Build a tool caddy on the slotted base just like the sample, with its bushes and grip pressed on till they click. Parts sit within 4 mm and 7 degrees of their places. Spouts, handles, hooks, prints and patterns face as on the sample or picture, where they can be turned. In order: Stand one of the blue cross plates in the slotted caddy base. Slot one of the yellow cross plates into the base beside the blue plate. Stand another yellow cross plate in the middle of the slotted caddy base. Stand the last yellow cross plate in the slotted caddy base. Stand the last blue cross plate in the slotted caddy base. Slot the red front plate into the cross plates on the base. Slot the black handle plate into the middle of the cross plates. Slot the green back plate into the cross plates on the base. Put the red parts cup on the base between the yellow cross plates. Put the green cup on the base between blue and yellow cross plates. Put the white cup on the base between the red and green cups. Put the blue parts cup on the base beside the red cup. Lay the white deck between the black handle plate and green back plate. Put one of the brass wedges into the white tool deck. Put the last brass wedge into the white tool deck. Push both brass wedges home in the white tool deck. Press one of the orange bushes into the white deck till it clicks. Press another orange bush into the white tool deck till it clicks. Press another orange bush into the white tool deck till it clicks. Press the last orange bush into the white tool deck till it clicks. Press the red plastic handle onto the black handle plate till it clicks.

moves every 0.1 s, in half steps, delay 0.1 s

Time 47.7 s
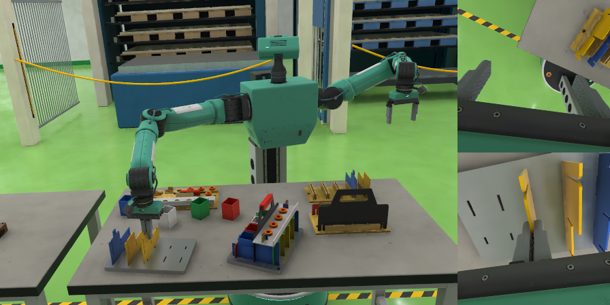C520 R424683549499600499401500515003e421607641 L682629674500600500403500477110e709580763

R500506502
hold
hold
R500500502500500500512
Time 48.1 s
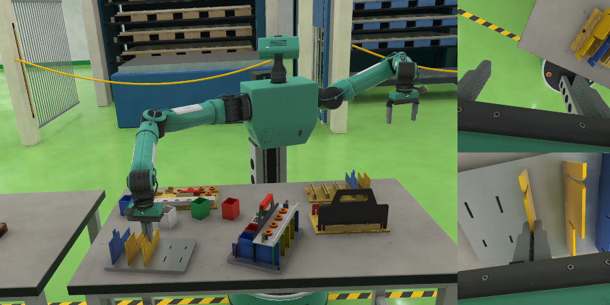C520 R424684549499600499401499515006e421608641 L682629674500600500403500477110e709580763

hold
hold
hold
hold
